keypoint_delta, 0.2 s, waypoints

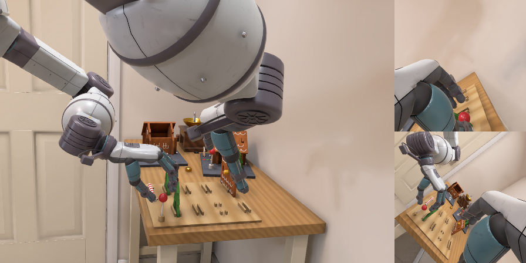R 71 221 716, 22 88 42, -37 -32 87, 119, tips 21 -14 152, 30 130 154, 6 130 155. L -73 380 939, 45 89 12, -86 46 -22, 38, tips 21 -29 153, 30 -87 155, 6 -87 154. Base. Camera 480, 1 22 97, 100 -6 0

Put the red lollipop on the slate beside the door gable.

Rt500500500i500500500m500500500 L503512500496502500503498502t500500500 B500500500
